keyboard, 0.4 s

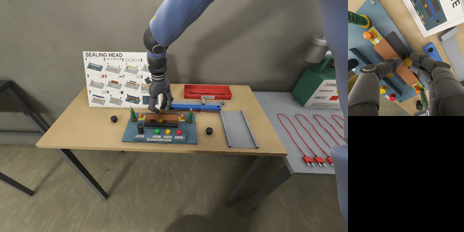R -67 508 579, 0 100 -1, 67 0 75, 20, tips 0 -22 176, 15 19 177, -15 21 177. Base. Head -4 43. Camera 572, 0 69 72, 100 0 0

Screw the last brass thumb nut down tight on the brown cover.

> d2 q21 x1 index 0 1 1
